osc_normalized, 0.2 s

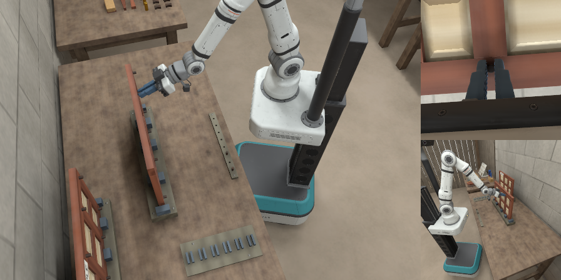R 577 246 312, 82 38 -43, -42 91 0, 9. Base. Camera 177 1111 1334, 9 -56 -82, -99 -16 0

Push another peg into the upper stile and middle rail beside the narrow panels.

[0.000, 0.000, 0.000, -0.001, -0.012, 0.000, 0.64, 0.000, 0.000, 0.000]
